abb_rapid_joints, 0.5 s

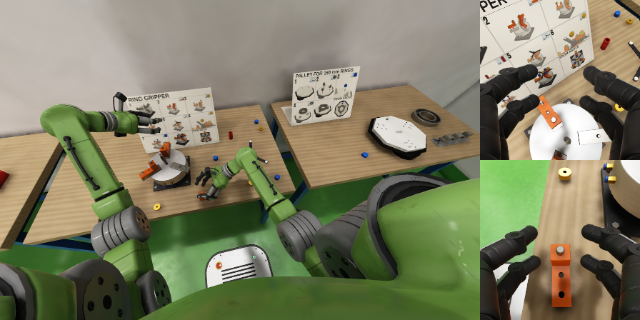R joints -15 -37 92 32 81 -98 34, 413 91 86, -8 78 -62, 100 10 0, 44, tips 18 -30 147, 18 30 147, -18 31 146, -18 -30 147. L joints 20 -3 76 54 78 -114 85, 638 227 301, 61 -46 -65, -61 -79 0, 45, tips 18 31 147, 18 -31 147, -18 -31 147, -18 31 147. Torso joints 755. Base. Camera 102 -14 740, 55 -12 -83, -21 -98 0
T_ROB_R: MoveAbsJ [-14.6,-36.6,92.4,31.8,81.5,-97.8,33.7], vmax, fine, tool0;
T_ROB_R: g_MoveTo 44.2;
T_ROB_R: Set_thumb [18.4,-30.1,147.0];
T_ROB_R: Set_index [18.4,30.1,146.6];
T_ROB_R: Set_middle [-18.4,30.7,146.5];
T_ROB_R: Set_ring [-18.4,-30.3,146.5];
T_ROB_L: MoveAbsJ [19.9,-2.7,75.9,53.7,77.8,-114.1,85.3], vmax, fine, tool0;
T_ROB_L: g_MoveTo 45.5;
T_ROB_L: Set_thumb [18.4,30.9,146.6];
T_ROB_L: Set_index [18.4,-30.6,146.6];
T_ROB_L: Set_middle [-18.4,-30.6,146.6];
T_ROB_L: Set_ring [-18.4,30.6,146.6];
Set_torso [755.3];
Set_base [0.0,0.0,0.0];

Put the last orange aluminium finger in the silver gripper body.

T_ROB_R: MoveAbsJ [-14.5,-32.4,84.4,29.8,80.7,-93.0,26.7], vmax, fine, tool0;
T_ROB_R: g_MoveTo 35.4;
T_ROB_R: Set_thumb [18.4,-23.6,147.0];
T_ROB_R: Set_index [18.4,24.6,146.6];
T_ROB_R: Set_middle [-18.4,25.2,146.5];
T_ROB_R: Set_ring [-18.4,-24.8,146.5];
T_ROB_L: g_MoveTo 45.6;
T_ROB_L: Set_thumb [18.4,31.6,146.8];
T_ROB_L: Set_index [18.4,-30.5,146.7];
T_ROB_L: Set_middle [-18.4,-30.5,146.7];
T_ROB_L: Set_ring [-18.4,30.5,146.7];
Set_base [-0.1,-0.1,0.0];
